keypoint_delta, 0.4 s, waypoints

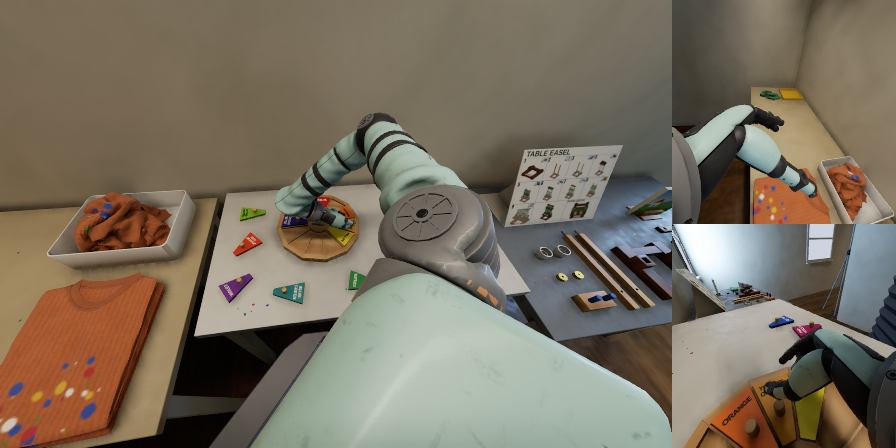R 61 560 467, 52 66 55, 72 1 -69, 19, tips 13 17 105, 13 62 106, 6 36 62. L -503 74 -10, -17 61 77, 96 -5 26, 81, tips 13 10 103, 18 -89 104, 3 -89 105. Base. Head -54 50. Camera 633, 3 78 62, 100 -4 0

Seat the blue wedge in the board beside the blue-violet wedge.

R617499449427503522444503550t500500500i500500500m500500500 L501500500 B500500500 E501500
